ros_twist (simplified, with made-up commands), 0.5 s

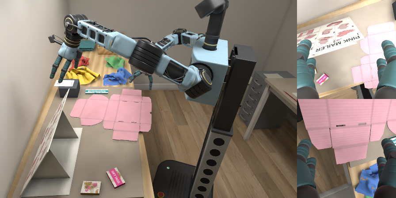R 410 -132 946, 27 12 -96, 93 23 29, 112, tips 19 -66 131, 19 66 131, -19 66 131, -19 -66 131. L 622 318 1202, 34 2 -94, 7 -100 0, 112, tips 19 66 131, 19 -66 131, -19 -66 131, -19 66 131. Base. Camera 80 1047 1669, 18 -80 -57, -96 -28 8

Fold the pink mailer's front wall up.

right_twist: {linear: {x: -0.029, y: -0.008, z: -0.005}, angular: {x: -0.08, y: 0.09, z: 0.01}}
right_gripper: {position: 0.112}
right_thumb: {thumb_x: 0.000, thumb_y: 0.000, thumb_z: 0.000}
right_index: {index_x: 0.000, index_y: 0.000, index_z: 0.000}
right_middle: {middle_x: 0.000, middle_y: 0.000, middle_z: 0.000}
right_ring: {ring_x: 0.000, ring_y: 0.000, ring_z: 0.000}
left_twist: {linear: {x: 0.000, y: 0.000, z: 0.000}, angular: {x: 0.00, y: 0.00, z: 0.00}}
left_gripper: {position: 0.111}
left_thumb: {thumb_x: 0.000, thumb_y: 0.000, thumb_z: 0.000}
left_index: {index_x: 0.000, index_y: 0.000, index_z: 0.000}
left_middle: {middle_x: 0.000, middle_y: 0.000, middle_z: 0.000}
left_ring: {ring_x: 0.000, ring_y: 0.000, ring_z: 0.000}
cmd_vel: {linear: {x: 0.000, y: 0.000}, angular: {z: 0.000}}
